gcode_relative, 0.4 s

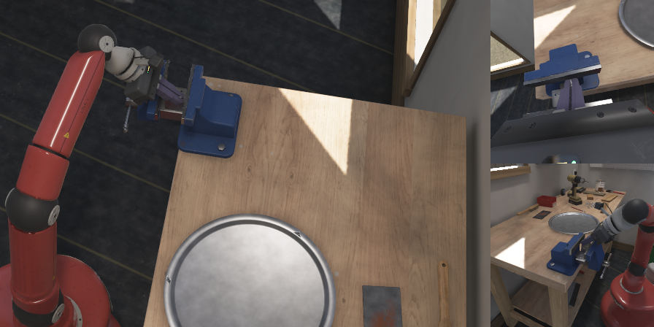R 519 94 996, 51 -50 -70, -71 -70 -1, 2. Camera -5 -658 2435, 34 33 -88, 79 -60 8

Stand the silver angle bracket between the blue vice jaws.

G91 G1 X0.4 Y0.0 Z-0.6 A-0.4 B0.1 C0.0 S16.8
